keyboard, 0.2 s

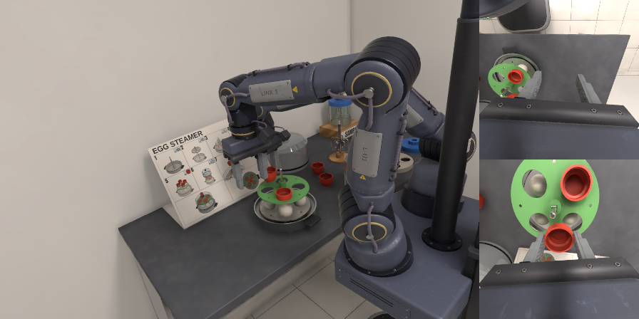R 15 528 953, 0 100 1, -68 1 -74, 49. L -33 417 725, 0 100 0, -86 0 -51, 61. Camera 688, -7 44 89, 99 15 0

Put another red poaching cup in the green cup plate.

R> a9 f6 s19 q1 x5
